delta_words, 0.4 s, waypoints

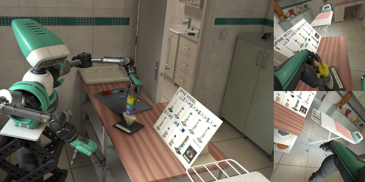R -140 731 889, 0 100 0, 100 0 2, 96, tips 15 -12 123, 21 106 124, 4 106 125, -13 107 122, -28 104 102. L 23 742 1550, -23 93 -30, -80 0 60, 39, tips 15 -9 124, 15 -84 125, 6 -44 74, -10 -40 66, -21 -39 60. Base. Camera 958, 3 41 91, 100 -7 0

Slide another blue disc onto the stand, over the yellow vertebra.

R right 0 L right 20 up 23 away 79 ccw 13 close 4t500497500i499504500m500500500r500500499l500500500 B500500500
